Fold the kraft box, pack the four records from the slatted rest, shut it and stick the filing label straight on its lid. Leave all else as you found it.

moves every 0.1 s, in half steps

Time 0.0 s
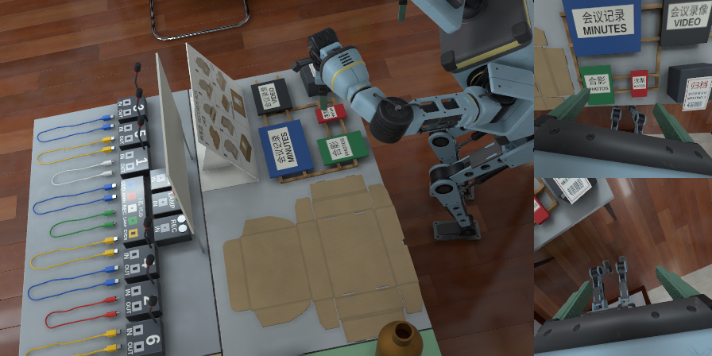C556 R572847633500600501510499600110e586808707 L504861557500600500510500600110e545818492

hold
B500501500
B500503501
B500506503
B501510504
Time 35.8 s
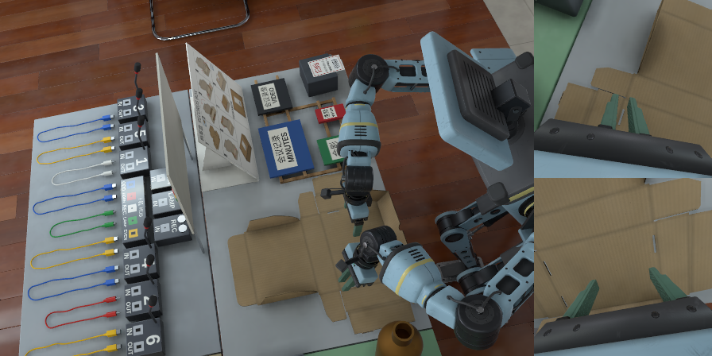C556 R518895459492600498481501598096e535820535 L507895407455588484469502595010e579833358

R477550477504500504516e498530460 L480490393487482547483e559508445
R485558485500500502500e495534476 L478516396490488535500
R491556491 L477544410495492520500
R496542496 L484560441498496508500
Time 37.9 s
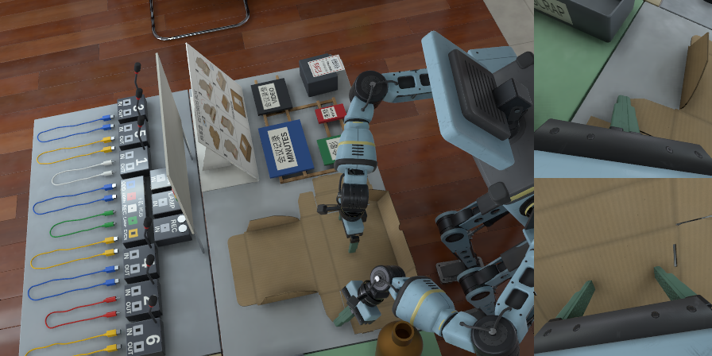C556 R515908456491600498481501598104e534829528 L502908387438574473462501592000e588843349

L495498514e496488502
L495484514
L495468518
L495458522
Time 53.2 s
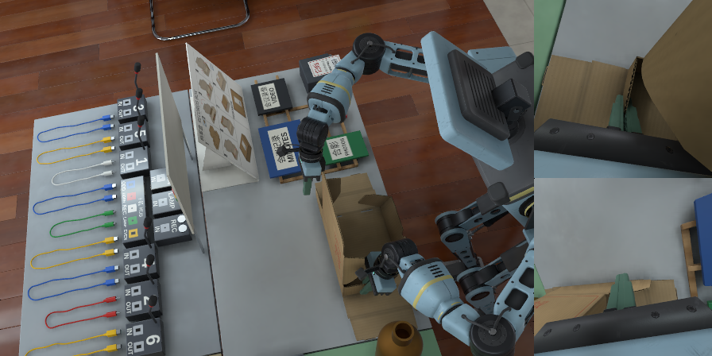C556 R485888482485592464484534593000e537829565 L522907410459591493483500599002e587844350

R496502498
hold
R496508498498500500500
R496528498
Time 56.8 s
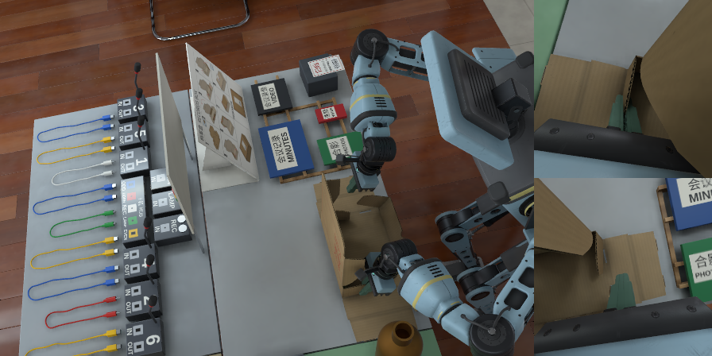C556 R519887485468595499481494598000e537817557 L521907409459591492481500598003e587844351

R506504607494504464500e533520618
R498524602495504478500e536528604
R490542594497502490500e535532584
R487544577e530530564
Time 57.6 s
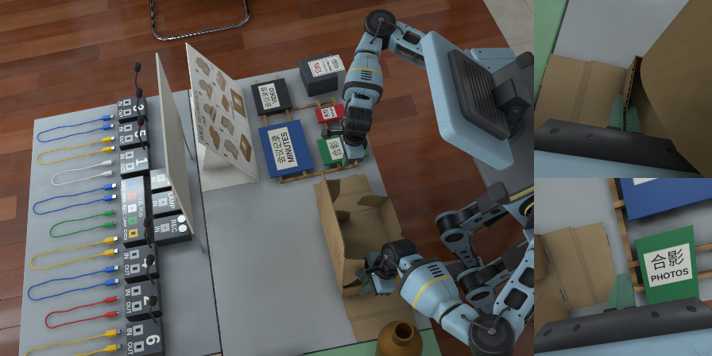C556 R517896512482598497482500598000e548826586 L521907409459591492481500598003e587844351

hold
R498504500
R498524500 L504524502
R498542502 L504526502
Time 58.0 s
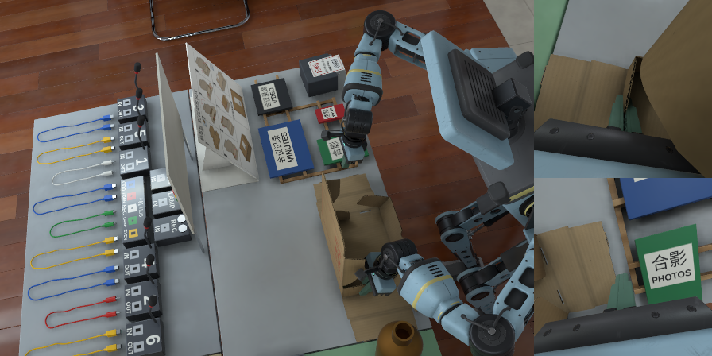C556 R517900513483598497482500598000e548827586 L521907409459591492481500598003e587844351

R498546502 L504528502
R498540502 L504530502
R498530500
R498520500
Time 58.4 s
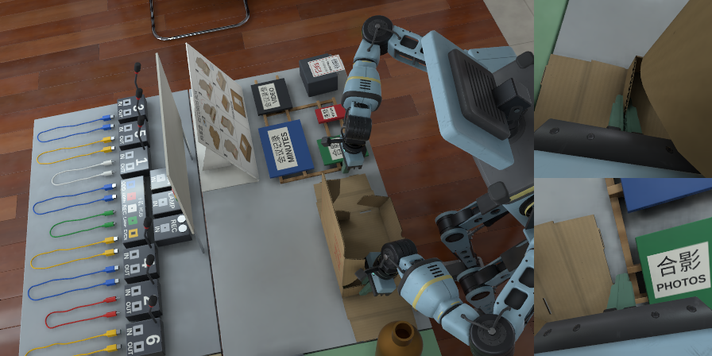C556 R517907513482598497482500598000e547831586 L521907409459591492481500598003e587844351

R496514498
R498512498
hold
R498506500
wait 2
R498504496
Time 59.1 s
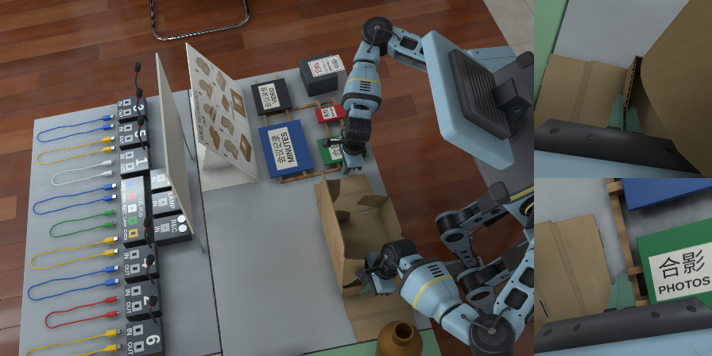C556 R517908513482598497482500598000e546832585 L521907409459591492481500598003e587844351

R501504490
R501504480
R504504474e487494479
R501504480
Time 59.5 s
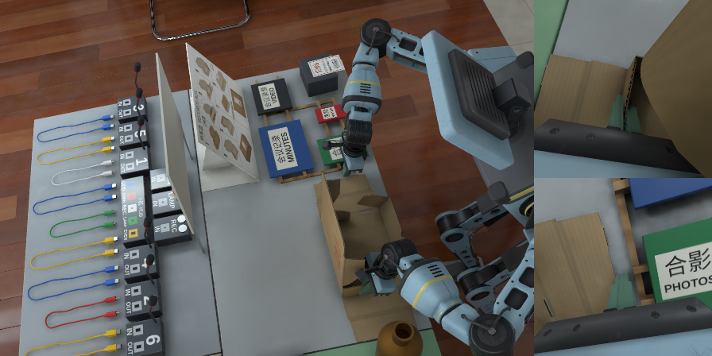C556 R518908510482598497482499598000e545831583 L521907409459591492481500598003e587844350

hold
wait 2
R498502492
R498498492
R499490490
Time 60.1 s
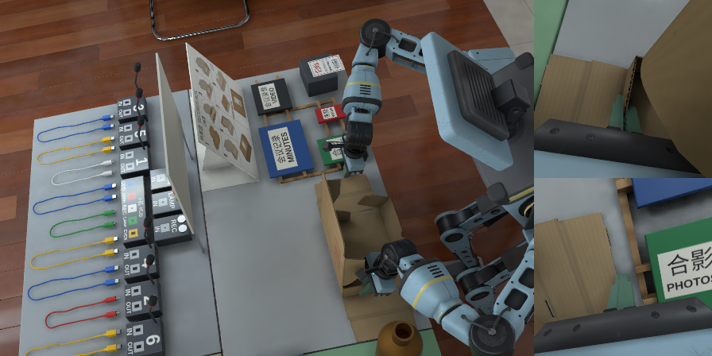C556 R518908510482598498482499598000e544831582 L521907409459591492481500598002e587844350

R499480488
R499472484488498497500
R501466478478496495500
R502466472468494494500
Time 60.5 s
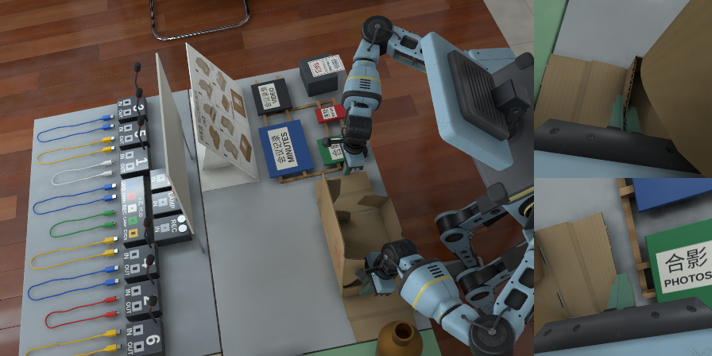C556 R518903509484598491481506598000e546830585 L521907409459591492481500598002e587844350

R502468466464492494500
R504476460460492494500
R505484458462494494500e517516523
R504502460468496494500e509516513
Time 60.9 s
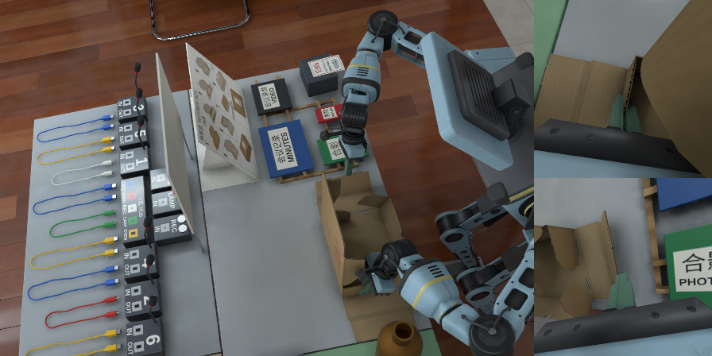C556 R519896503489593466478531592000e551832592 L521907409459591492481500598002e587844350

R502520462478496495500
R502536470
R503544476498500500500
R503538480504500502500
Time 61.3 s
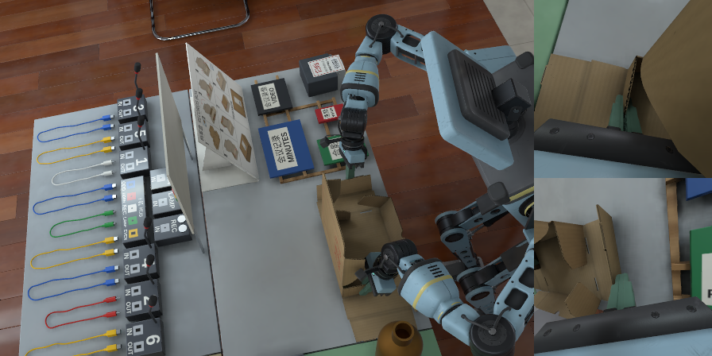C556 R520902497491590457477540589000e550836591 L521907409459591492482500598002e587844350

R499532482508500502500
R499510486
R501498488500500498510
R503484488496498498508
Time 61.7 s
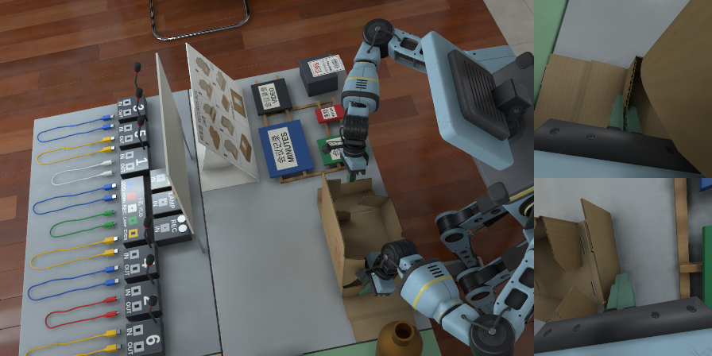C556 R520904495490591460477537590000e548837588 L521907409459591492482500598002e587844350

R503470486492498498524
R503466486488498497500
R503468484486496497529
R503476478486496497500e504494504
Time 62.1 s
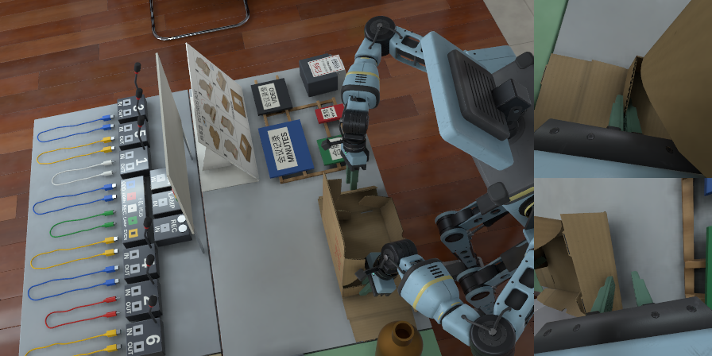C556 R521898493492588454476543587037e549836590 L521907409459591492482500598002e587844350

R506480474486498497519
R506486468486498497500
R508490462486496495500
R511492453488496497500
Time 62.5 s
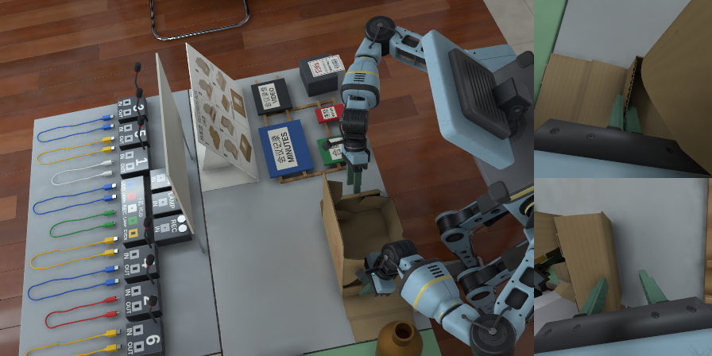C556 R522894487495583445476553582055e549836589 L521907409459591493482500598002e587844350

R514496441492498498493
R514504437500498498500
R511512445510500501491e465486444
R509514454518502503500e466474440
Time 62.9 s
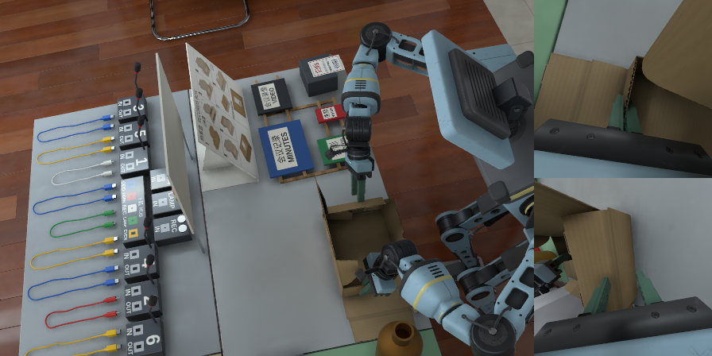C556 R525892477495582443476554581045e544835582 L521907409459591493482500598002e587844350

R504510462524504505505
R504512470530504506500
R503516478528504504500
R501516486518504503500
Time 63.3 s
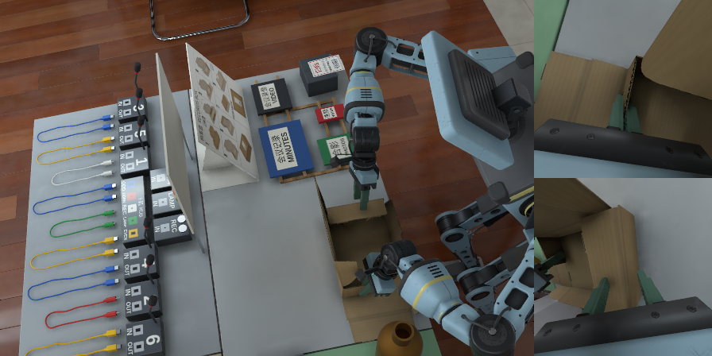C556 R526892473491590458476539589049e539829570 L521907409459591492481500598003e587844350

hold
hold
hold
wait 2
L504518504
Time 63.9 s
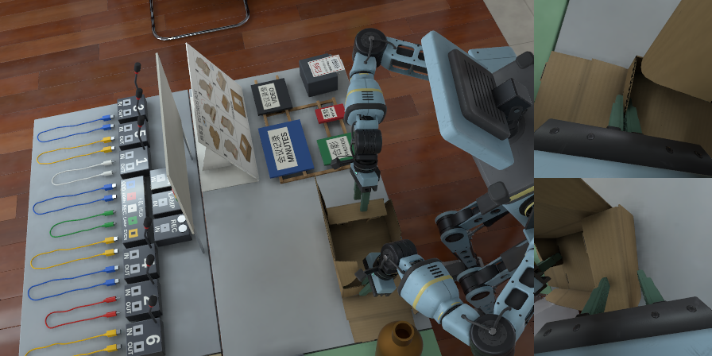C556 R526892472490591460477537590050e538828569 L521907409459591492481500598002e587844350

L504506504500504494520
L504496506
L508482506502504496535
L526444504e513466489
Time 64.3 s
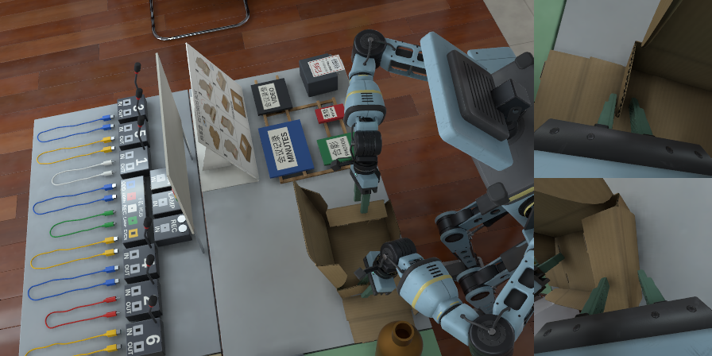C556 R526892471490591460477537590051e538828568 L522906410461592493483500598031e587843350

L548418509498506498526
L553422521494528492500
L550444531491554481520
L542468537488572473500
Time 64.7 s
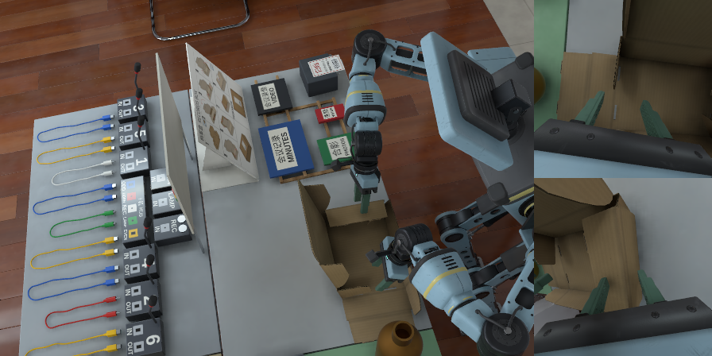C556 R526892471490591460477537590051e538829568 L533890414466594498504504600071e590834348

L534484538488578471516
L530488538488580471500e472478524
L532490538488582471515
L532496538488582473500
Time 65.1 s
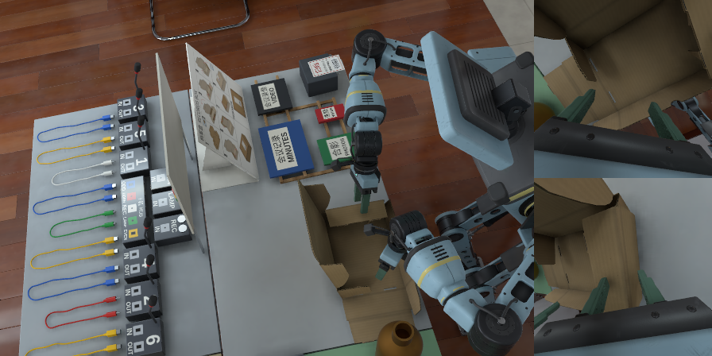C556 R526892471490591460477537590051e538828568 L540886422487599503561505579100e585830353

L530508536487582477508
L526526534491584487500e470506528
L520548529496580494487
L499570516498556498500
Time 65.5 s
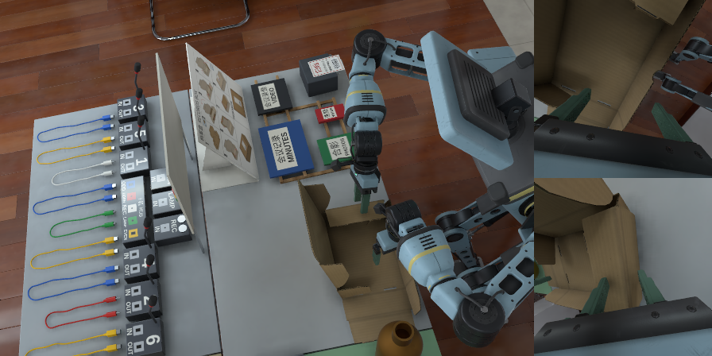C556 R526892471490591460477537590051e538828568 L546892430499600500596501528100e578832359

L474584504500528500482
L468572498500510500500
L474552498
L484536497500500500500
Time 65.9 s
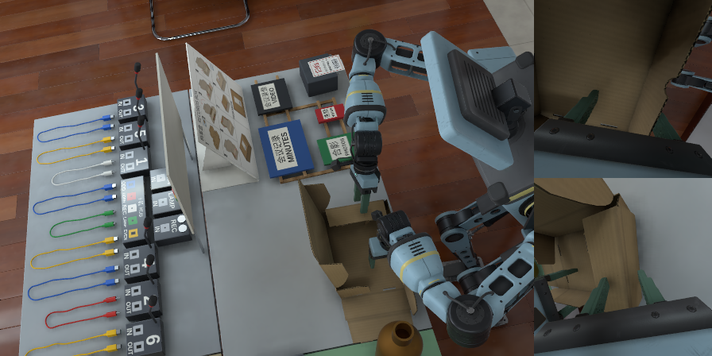C556 R526893471490591460477537590051e538828568 L541907430500600500599500515083e576841361

L492528498
L498522500
L498520500e498502502
L500520500
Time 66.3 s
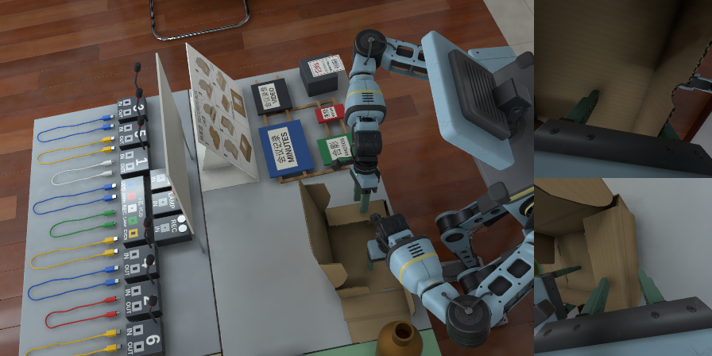C556 R526893471489591460477537590051e538828568 L540909430498600500599502515081e575841362

L500520500
hold
hold
R507520490528508502495
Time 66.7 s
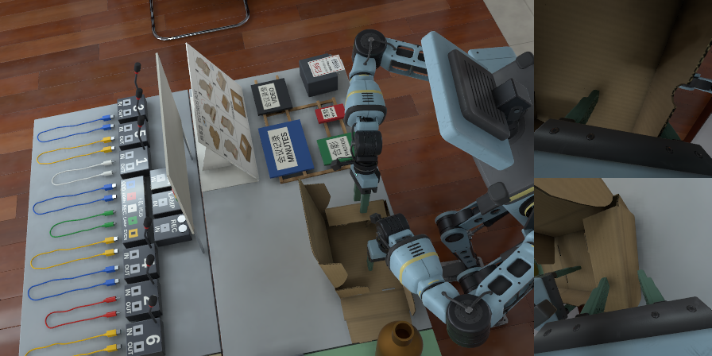C556 R526893471489592462478535591051e538828568 L540909430497600500599503515081e575841362

R511532483552518505493
R509542489554516507500e480472375
R506562502546510503496e488490401 L500520500
R504578506534504500500
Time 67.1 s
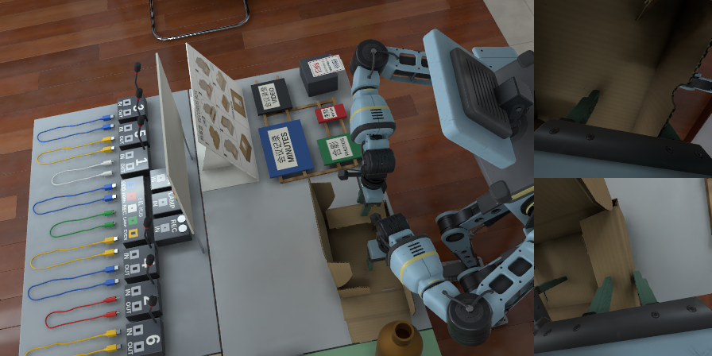C556 R527892469482598490487507599037e535820548 L540909430497600500599503515081e575841362

R494504498500500498500 L494504498500500500500
hold
R494506496502500502500
hold
